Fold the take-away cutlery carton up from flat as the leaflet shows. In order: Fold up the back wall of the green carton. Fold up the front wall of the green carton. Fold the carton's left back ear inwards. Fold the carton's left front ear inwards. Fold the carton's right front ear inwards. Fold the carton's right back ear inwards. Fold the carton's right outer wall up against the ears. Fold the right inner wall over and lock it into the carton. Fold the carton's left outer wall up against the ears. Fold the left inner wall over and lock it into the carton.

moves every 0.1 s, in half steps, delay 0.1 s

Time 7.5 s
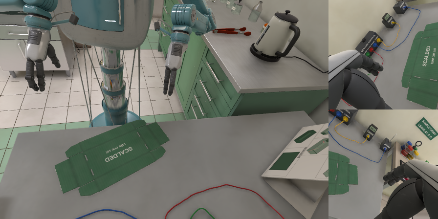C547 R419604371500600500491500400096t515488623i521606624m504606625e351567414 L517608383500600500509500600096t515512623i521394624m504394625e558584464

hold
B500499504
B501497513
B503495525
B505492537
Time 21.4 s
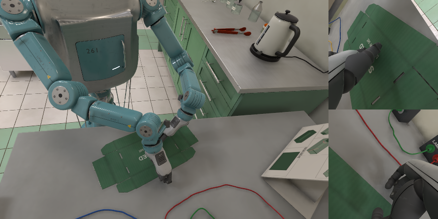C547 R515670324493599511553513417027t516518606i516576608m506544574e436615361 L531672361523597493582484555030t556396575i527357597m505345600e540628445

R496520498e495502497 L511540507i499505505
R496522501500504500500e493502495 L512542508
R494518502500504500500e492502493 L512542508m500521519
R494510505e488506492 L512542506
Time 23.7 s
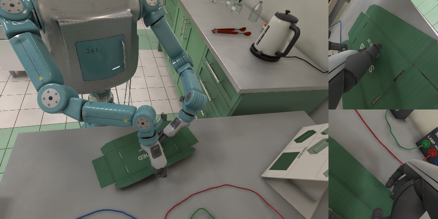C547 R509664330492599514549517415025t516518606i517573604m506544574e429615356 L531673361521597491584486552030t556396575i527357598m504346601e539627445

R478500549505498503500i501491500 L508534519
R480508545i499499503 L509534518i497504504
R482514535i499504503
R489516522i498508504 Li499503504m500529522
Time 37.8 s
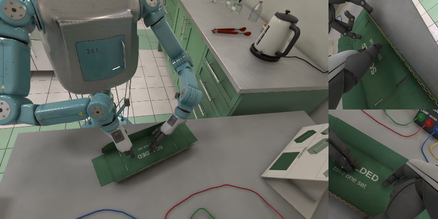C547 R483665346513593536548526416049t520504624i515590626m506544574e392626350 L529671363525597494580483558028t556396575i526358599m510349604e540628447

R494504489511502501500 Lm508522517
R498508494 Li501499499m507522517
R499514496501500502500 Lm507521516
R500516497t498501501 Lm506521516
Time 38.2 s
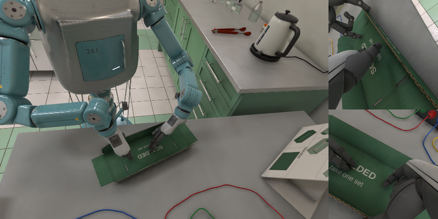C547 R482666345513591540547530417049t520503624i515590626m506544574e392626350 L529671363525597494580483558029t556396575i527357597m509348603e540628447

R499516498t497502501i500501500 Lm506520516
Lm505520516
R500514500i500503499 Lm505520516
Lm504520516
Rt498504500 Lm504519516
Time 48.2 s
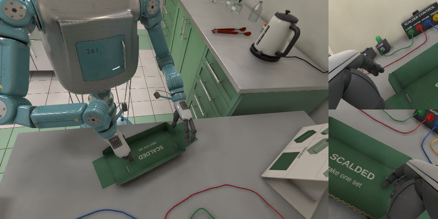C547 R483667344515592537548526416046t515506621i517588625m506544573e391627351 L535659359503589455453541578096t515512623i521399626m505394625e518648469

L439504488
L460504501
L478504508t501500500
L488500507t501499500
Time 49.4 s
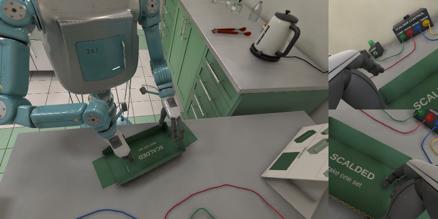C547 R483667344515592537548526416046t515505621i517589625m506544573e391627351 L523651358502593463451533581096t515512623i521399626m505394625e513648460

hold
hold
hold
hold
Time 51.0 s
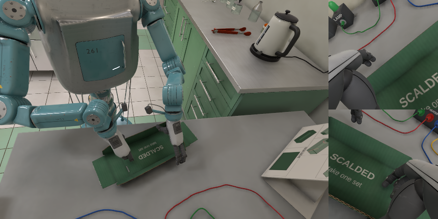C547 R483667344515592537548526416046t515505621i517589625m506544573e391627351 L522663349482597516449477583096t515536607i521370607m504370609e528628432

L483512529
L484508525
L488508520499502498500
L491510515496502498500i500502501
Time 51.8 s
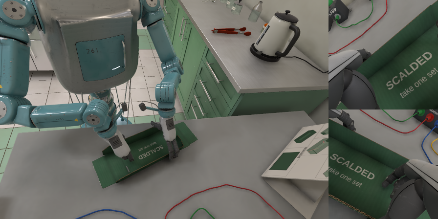C547 R483667344515592537548526416046t515505621i517589625m506544573e391627351 L517666356484598511449482584096t515536607i521369606m504370609e528634440

L500510500496500498500
L500508500499500498500
Li500502502
hold
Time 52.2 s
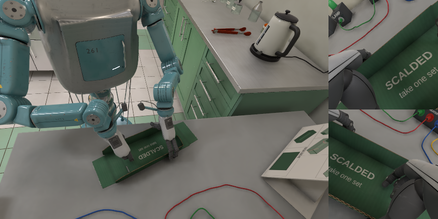C547 R483667344515592537548526416046t515505621i517589625m506544573e391627351 L517667356486599508448486585096t515537606i521370607m504370609e528635441

hold
R492512506503498503500t501499501i498503501 Lt500499500
R489498506497496500500t499494502i498509500
R488488502489496496500t500485502i499513499m500500501
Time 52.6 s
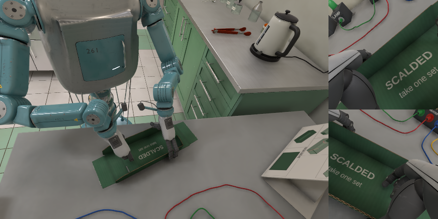C547 R482666345516592536549525416047t516505622i517591626m506544573e389627351 L517667356486599508449486585096t516537606i521370607m504370609e528635441

R489480499484496493500t499484501i499513498 L499506498500504500500t499499500
R487480497477494488500t500488500 L493510495500516500500i501502501
R486484499473492483500 L487512493499526498500
R483488495469490481500i500501500 L491510495499520498500t499498502i501501501
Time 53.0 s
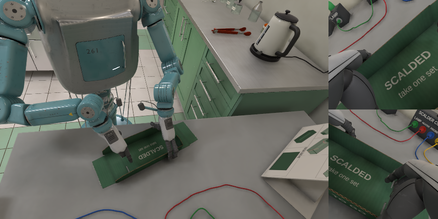C547 R480663344521595523553509416071t515488623i515605624m506544574e382627352 L516667355486599510455485588096t515537605i521372608m504370609e529634441

R482490494469490481500
R481494492469490481500e446500513
R477496490468490480500e443498515 Lt499498502i501500500
R470498485468490480500e437496520
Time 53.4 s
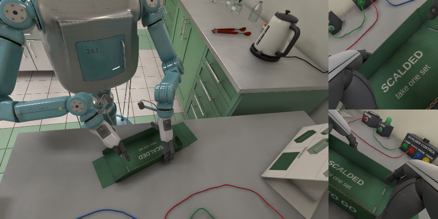C547 R476660342534594504558482421072t515488623i515604624m506544574e371627354 L515667355487599511460485590096t515537605i521371608m504370609e529634441

R464500480469490481500e434492523 Lt499498502
R470500475474492487500 Lt499498502
R485500469482494491500 Li500499500
R517500451491496495500 L502510499
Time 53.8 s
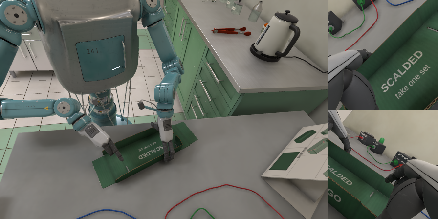C547 R471660337545588488560460431072t515488623i515604624m506544574e360625357 L515667355487599511460485590096t516537606i522371607m504370609e529634441

R545500441
R569498455
R579500483 Lt498498501i500501500
R576500521e574524499
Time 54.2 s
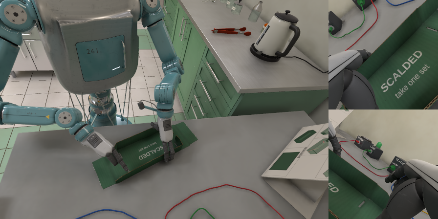C547 R481659327547587486560457432072t515487623i515604624m506544574e372627354 L515667355487599511460485590096t516536606i521369607m504370609e529634441

R563500547e562526509 Li500501500
R539502551e538524515
R517502540t501501501 Li500501500
R504502525
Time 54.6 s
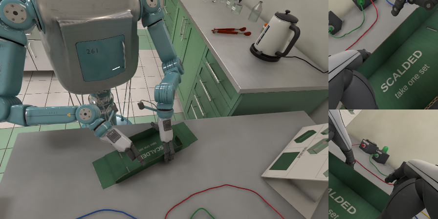C547 R491659336546587486560457432072t515487623i515604624m506544574e381632356 L515667355487598511460484590096t515537606i521370607m504370609e529634440

R501498514 Lt499497502
R499484506501500502500
R501466502503498503500t501500500 Li500500501
R506456498506494508500 Lt499497503
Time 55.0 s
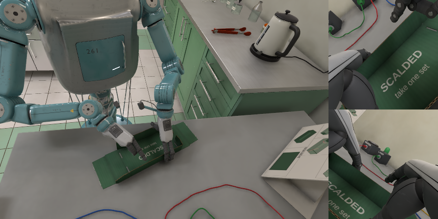C547 R492657339546588487560458432071t515489623i515604624m506544574e382631356 L515667355487598511460484590096t515537605i521371606m504370609e529634440

R510458497510488512500t500499500
R509474498508490509500
R503492497504496505500 Lt498497503
hold
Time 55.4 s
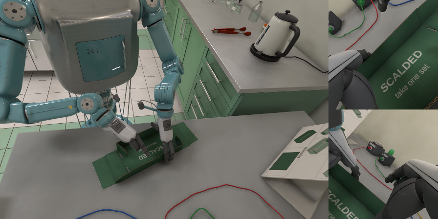C547 R493650339541591494567465434071t515488623i515604624m506544574e384626351 L515667355487599511460484590096t516537606i521370607m504370609e529634440

hold
R500500500
hold
Lt499497502
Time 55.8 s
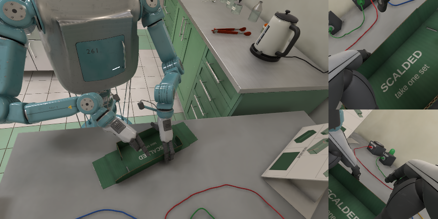C547 R493650339541591494567465434072t515488623i515604624m506544574e384626350 L515667355487598511460484590096t515536607i521370607m504370609e529634440

hold
Li501501501
R500502500 Lt498497502
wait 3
R487502484503494507500 L500512500
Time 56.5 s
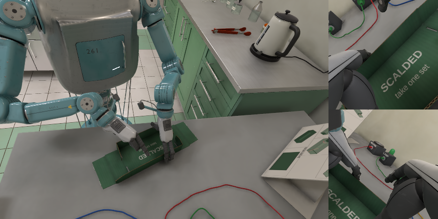C547 R493650339541591494567465434072t515488623i515604624m506544574e384626351 L515667355487599511460485590096t515536606i521370607m504370609e529634440

R476504470507488515500 L500514500
R469504458509482521500e479442461 Li500501500
R466506455509480524500
R461506449509478527500 L503514500
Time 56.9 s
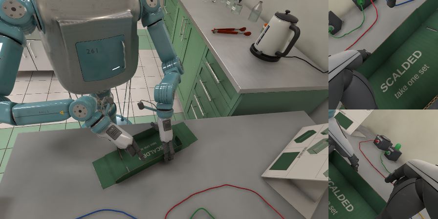C547 R486651332528596502578479441072t515488623i515604624m506544574e380616344 L515667355487598511460484590096t515537606i521371607m504370609e529634440

R457508447508476529500
R457506447507474531500
R460506450507474531500 Lt499497502
R461506455504476527500
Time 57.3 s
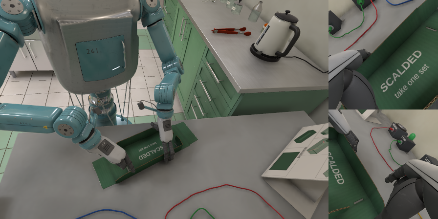C547 R476653321506599510589499455072t515488623i515604624m506544574e380606339 L515668355487598511460484590096t515537606i521371607m504370609e529634440

R465506459504478525500
R474510467500478523500
R487516474499476521500
R498532481496474521500
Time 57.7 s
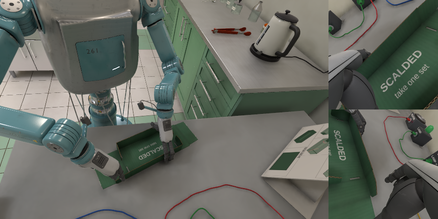C547 R470655314488599510595514471072t515488623i515604624m506544574e384602337 L515668355487598511460484590096t515537606i521371607m504370609e529634440

R500544487494472521500 Lt499496503i500500501
R493538503494478515500
R485522523496488508500
R481510549
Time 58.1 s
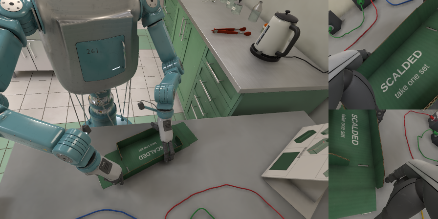C547 R468662315476597504596524485072t515488623i515604624m506544574e388603337 L515667355487598511460484590096t515537606i521370607m504370609e529634440

R484502567500498500500
R505500573e486502501 Lt500496503
R533500566e517502499
R562500548i500502499
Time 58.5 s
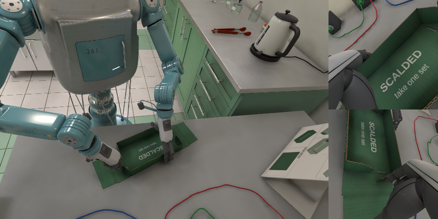C547 R468662329476597504596524485072t515488623i515604624m506544574e386604337 L515668355487598511460484590096t515537606i521370607m504370609e529634440

R574502525 Li500501500
R561502505i501503499
R539500494
R521500491i500505498
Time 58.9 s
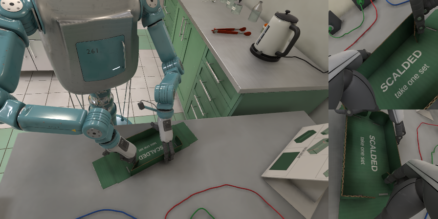C547 R480662332476597504596524485071t515488623i516604624m506544574e397605338 L515668355487598512460484590096t516537606i521371607m504370609e529634440

R511496491i500505498
R504474492499496498500
R499450493499490496500i500505498 Lt499495503
R486452489499484493500
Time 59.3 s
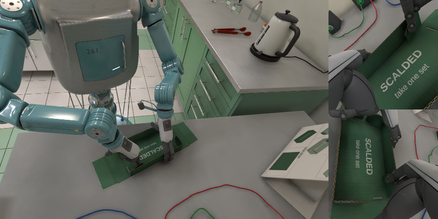C547 R482657330477597503597523488072t515488623i516606624m506544574e398603337 L515668355487598512460484590096t516537606i521371607m504370609e529634440

R466468484501478489500i500503499
R433490477503476487500i499500500 Lt499495504
R406504470504480486500i500499500
R396512466506482488500
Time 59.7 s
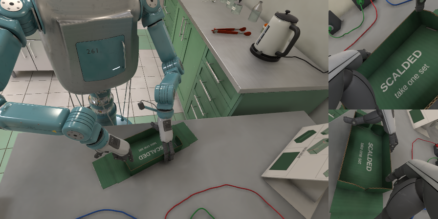C547 R469653326486599501599514504073t515488623i515606623m506544574e383602337 L515668355487598512460484590096t515537606i521371607m504370609e529634440

R398516466507482487500e404494518 Lt498494504i500499500
R404524467507482484500e415496522
R408530466507482484500
R422532470507484487500 Li500501501
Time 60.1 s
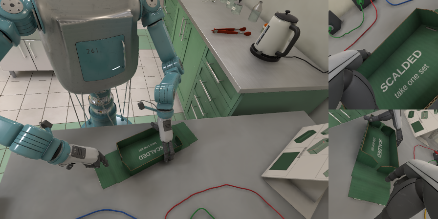C547 R449657319497600505599502517072t515488623i516606623m506544574e364602341 L515668355487598512460484590096t515537606i521369606m504370609e529634440

R440526477506488488500 Lt499494505
R467516488504492492500
R488508494 Li500502501
hold
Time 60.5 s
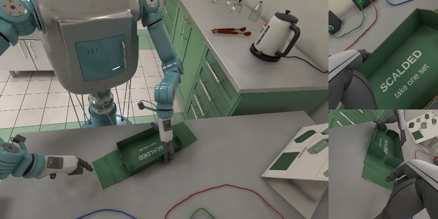C547 R441661316503600508597495523072t515488623i516606623m506544574e360603343 L515668355487598511460484590096t515536606i521370607m504370609e529634440

hold
hold
hold
Li501500500
R502500499
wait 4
Li500501500
hold
hold
hold
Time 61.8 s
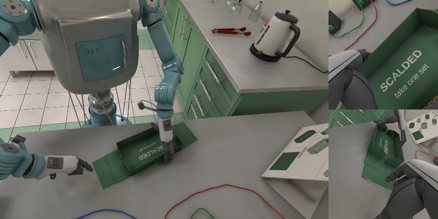C547 R441661316502600508597496523072t515488623i516606623m506544574e360603343 L515668355487598512460484590096t515536606i521369607m504370609e529634440

Li499500501
hold
Li499499501
hold
hold
hold
Lt498495504i500502501
hold
Li500502500
hold
Li501501500
hold
Lt499495503
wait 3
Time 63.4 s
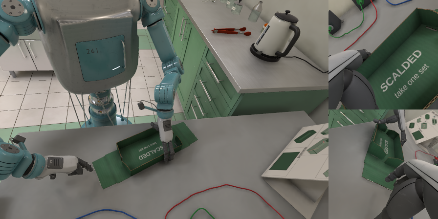C547 R441661316502600508597496523072t515488623i516606623m506544574e360603343 L515668355487598512460484590096t515537606i521369607m504370609e529634440

hold
hold
hold
hold
Lt499494504i500499500
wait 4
Lt499494505i499501501
hold
Li499502501
hold
Li500502500
hold
hold
Li501500500
hold
Rt509506502i500504499m500500503 Lt498494504i501499500
Rt539530500i503515493m499503521
Rt559560486i507528483m498538549 Li500499501
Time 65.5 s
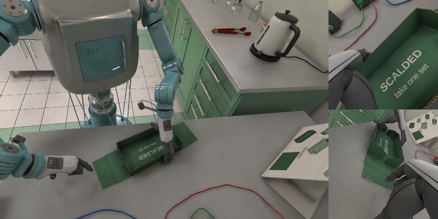C547 R441661316502600508597496523071t520490624i516608623m506544576e360603343 L515668355487598512460484590096t515536606i521370607m504370609e529633440

Rt550585465i510531477m498591538 Li500500501
Rt509590452i508525479m499601510
Rt485564463i505516484 Lt499494504
Rt484530482i502507493
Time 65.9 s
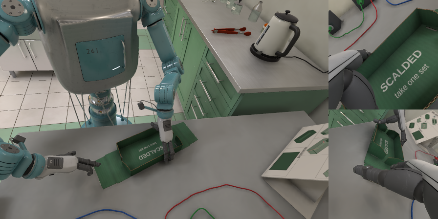C547 R441661316502600508597496523038t577583586i525638604m504634618e360603343 L515668355487598512460484590096t515536606i521369607m504370609e529634440

Rt488508497i501500500m500504497
Rt493497507i502494506m500472515 Li500502501
Rt488489514i503481515m501416509
Rt481483516i503479515m501397468
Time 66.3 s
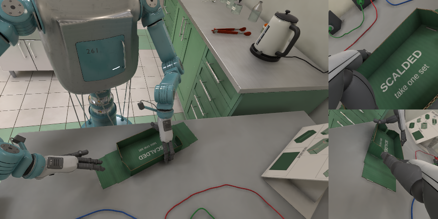C547 R441661316502600508597496523022t558598580i527637604m504632618e360603343 L515668355487598512460484590096t515537606i521370607m504370609e529634440

Rt477483511i501478514m501424441
Rt482489506i500486508 Li499501500
Rt491497499i500491504
Rt498498501i500495502m500501493
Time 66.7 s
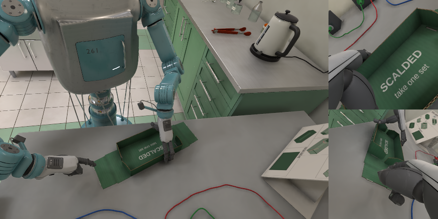C547 R441661316502600508597496523000t534581595i529613620m505540568e360603343 L515668355487598512460484590096t515537606i521371607m504370609e529634440

R502502499t500497501 Lt500493505i500499500
R499524486502500496500t500496501m500500499
R495556471502498490500t501497500 L503514500493500495500
R493566472501498489500t499499500 L502516499492500496500
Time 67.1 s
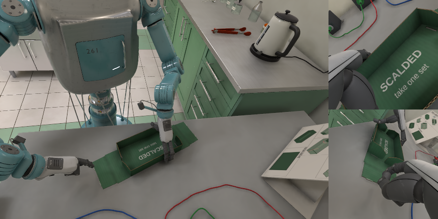C547 R441664314505600509597494523000t534578595i529610621m505540564e362606344 L515668355487598511460484590096t515537606i521370607m504370609e529634441

R499552486t499500500 L502516499492500496500
R506530498500500497500 L502518499492500496500
R512514506 L497518497
R515504506 L493518495
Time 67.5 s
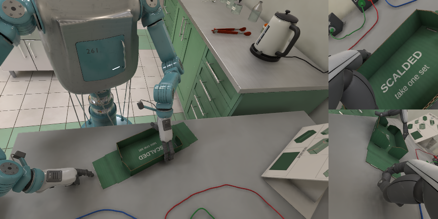C547 R441673312509599509596489524000t533578595i529610621m505540564e365610345 L515667354488599509460487591096t515537606i521370607m504370609e529634441

R515502506 L492520493
R510502502 L493520495
Li501501501
R504504502i500504498 Lt504493506
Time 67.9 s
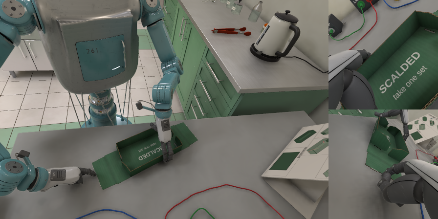C547 R443673313509599509596489524000t533578595i528606623m505540564e365610345 L514667354488599509460487591096t512536606i520370607m504370609e528634440

hold
R503504500i501506498 Lt506493506i502501501
Ri501505498
R506502501i501506498 Lt507493505
R508496504i502507498 Li501501500
R508484504i502507498 Lt507493505
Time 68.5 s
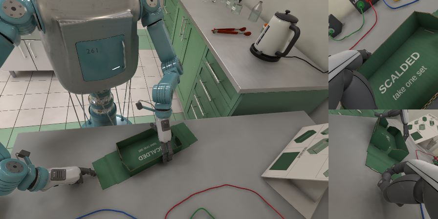C547 R443673313509599509596489524000t533578595i528606622m505540564e365610345 L514667354488599509461487591096t513536606i522370607m504370609e528634440

R511474504i502509497 Lt507493505
R516470507e497482493 Lt508493505i500501500
R522470511i503510496 L499518498
R524472514i503511496 L502518499
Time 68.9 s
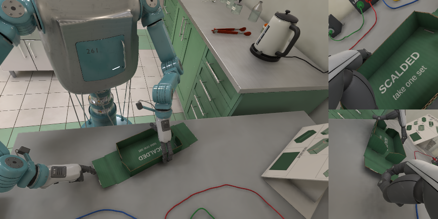C547 R445667314509599509597489523000t533578595i527604623m505540564e364607343 L514667354488599509461487591096t514537605i522371607m504370609e528634440

R525480516i503512495 L506516501t507492506
Ri503513495 L508514504t507492506i500500501
R511504507i503513494 L509514505i499499500
hold
